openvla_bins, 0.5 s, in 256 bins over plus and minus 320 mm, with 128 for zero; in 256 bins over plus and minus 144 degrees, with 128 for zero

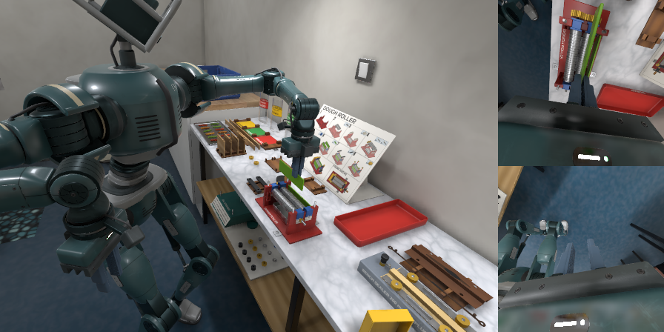R -255 204 488, -4 87 48, -16 47 -87, 25. L 152 23 852, -4 88 47, 91 -17 38, 3. Base. Camera 597, 4 -88 -48

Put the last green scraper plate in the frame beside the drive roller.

128 128 128 128 128 128 58 115 141 117 128 128 128 0 128 128 128
